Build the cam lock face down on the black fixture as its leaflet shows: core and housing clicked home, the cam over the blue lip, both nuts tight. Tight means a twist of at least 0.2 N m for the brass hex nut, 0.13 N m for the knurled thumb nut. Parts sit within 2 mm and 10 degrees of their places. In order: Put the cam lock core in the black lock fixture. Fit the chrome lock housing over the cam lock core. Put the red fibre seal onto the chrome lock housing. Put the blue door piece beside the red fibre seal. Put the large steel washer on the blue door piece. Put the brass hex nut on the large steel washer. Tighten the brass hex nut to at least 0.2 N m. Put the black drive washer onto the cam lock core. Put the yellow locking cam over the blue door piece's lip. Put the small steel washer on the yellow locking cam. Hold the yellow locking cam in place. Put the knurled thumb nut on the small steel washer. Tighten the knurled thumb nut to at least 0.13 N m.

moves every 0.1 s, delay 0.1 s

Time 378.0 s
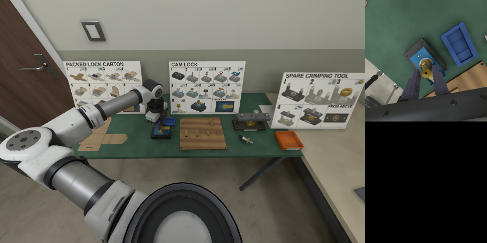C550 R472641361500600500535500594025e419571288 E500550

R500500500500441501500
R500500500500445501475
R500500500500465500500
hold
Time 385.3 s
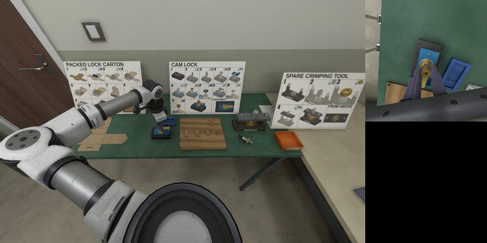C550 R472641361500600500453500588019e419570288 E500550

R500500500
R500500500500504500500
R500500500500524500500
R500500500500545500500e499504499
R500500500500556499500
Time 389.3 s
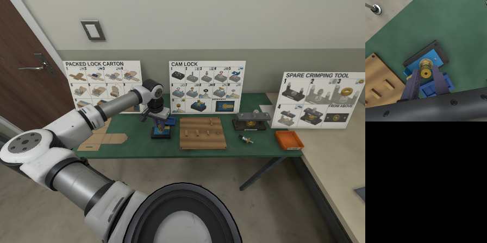C550 R472640361500600500407500537025e419572288 E500550

R500500500500476500500
R500500500500455500500
R500500500500444500500
R500500500500441500500
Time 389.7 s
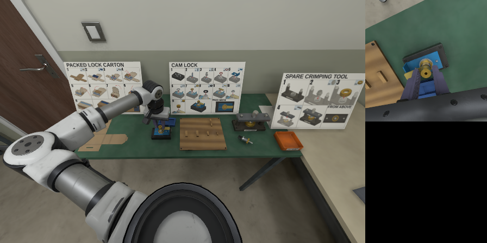C550 R472642361500600500400500505025e419575288 E500550

R500500500499441500500
R500500500499441500500
R500500500500441501500e500501500
R500500500500441501500
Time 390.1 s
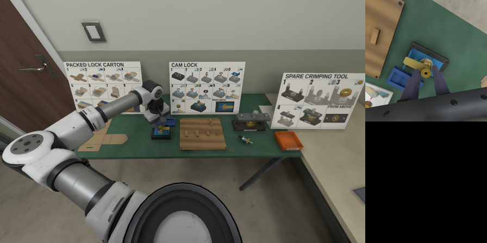C550 R472642361500600500439500420025e419574288 E500550

R500500500500441500500
R500499500500441500500
R500500500500441500500
R500500500500441500500
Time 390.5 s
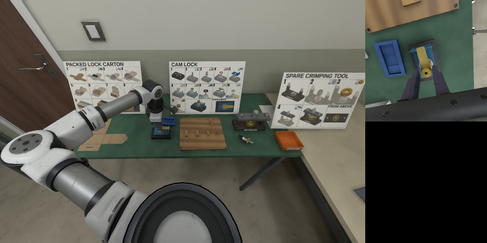C550 R472641361500600500510500401025e419573288 E500550

R500500500500441500500e500502500
R500500500499442500500
R500500500499442500500
R500500500500441501500
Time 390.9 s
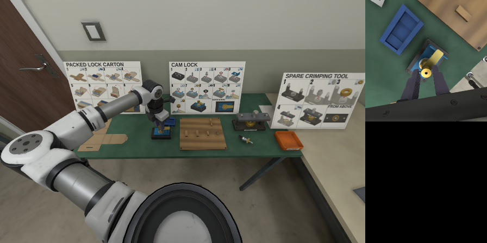C550 R472641361500600500582500443025e419574288 E500550

R500500500500441501500
R500500500500441501500
R500500500500441500500e501501501
R500500500500441500500
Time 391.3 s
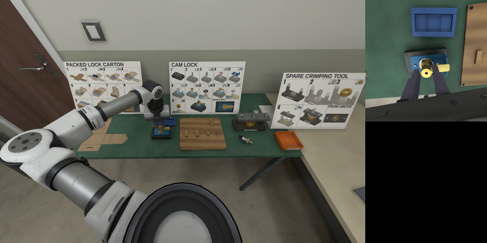C550 R472641361500600500597500525025e419572288 E500550

R500500500500441500500
R500500500500441501500
R500500500499441501500e500501501
R500500500499441500500
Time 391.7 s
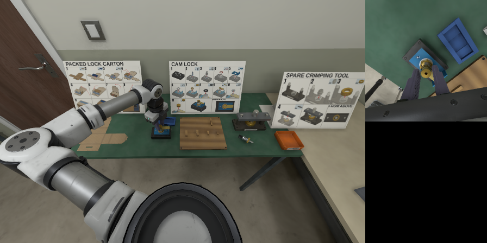C550 R472640361500600500545500590025e419571288 E500550

R500500500500441500500
R500501500500445501475
R500500500500465501500
R500500500500487500500
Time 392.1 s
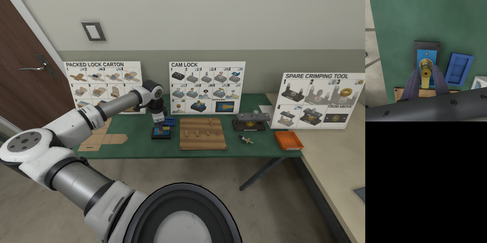C550 R472641361500600500457500590025e419571288 E500550

hold
R500500500500504500500
R500500500500524500500
R500500500500546500500
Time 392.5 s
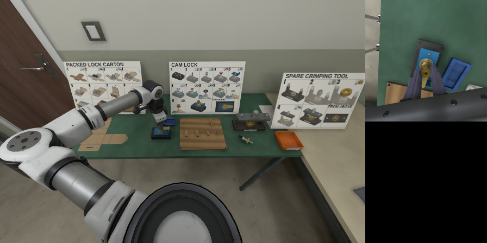C550 R472641361500600500454500589019e419571288 E500550

R500500500500557499500
R500500500500559499500
R500500500500559499500e500504500
R500500500500559500500
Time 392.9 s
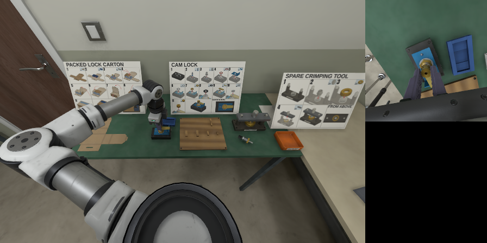C550 R472641361500600500537500593019e419572288 E500550

R500500500500559499500
R500500500500559499500
R500500500500558499500
R500500500500559499500
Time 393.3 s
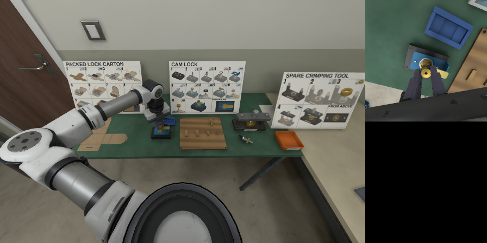C550 R472641361500600500590500543019e419572288 E500550

R500500500500559499500
R500500500500559499500
R500500500500559499500e500505500
R500500500500559499500
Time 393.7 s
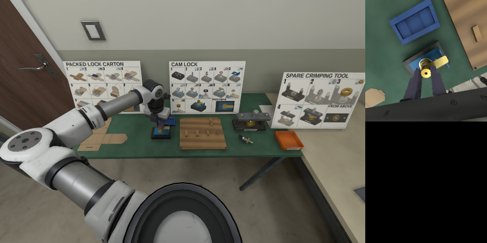C550 R472641361499600500587501450019e419572288 E500550

R500500500500559499500
R500500500500559499500
R500500500499559499500
R500500500499558499500
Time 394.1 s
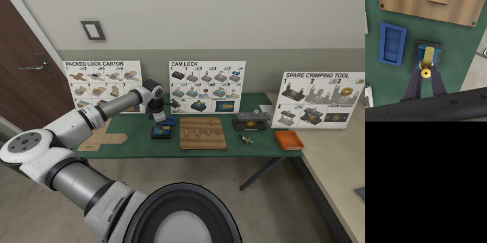C550 R472641361499600501529501404019e419572288 E500550

R500500500500559499500
R500500500500559499500
R500500500500559500500
R500500500500559500500
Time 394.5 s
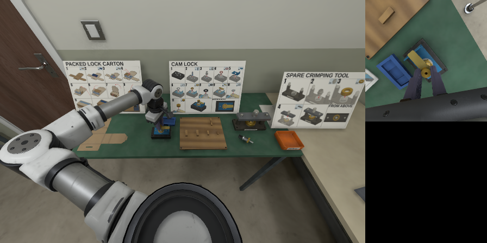C550 R472641361500600500438500422019e419572288 E500550

R500500500500559500500
R500500500500559500500
R500500500500559500500e499504499
R500500500500555499500
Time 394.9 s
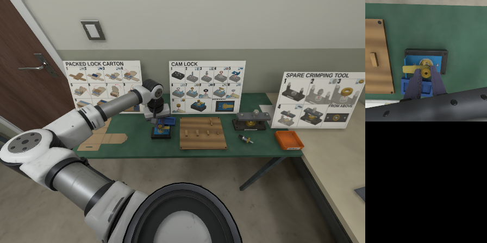C550 R472641361500600500400500496019e419573288 E500550

R500500500500535499500
R500500500500513500500
hold
hold
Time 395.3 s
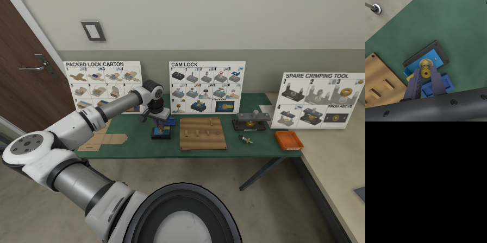C550 R472641361500600500407500537019e419574288 E500550

R500500500500500500510
R500500500500500500506
hold
hold
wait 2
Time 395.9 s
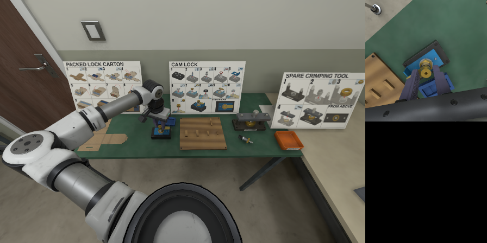C550 R472641361500600500407500537029e419574288 E500550

R500500500500488500500
R500500500500465500500
R500500500500447500500
R500500500500442500500
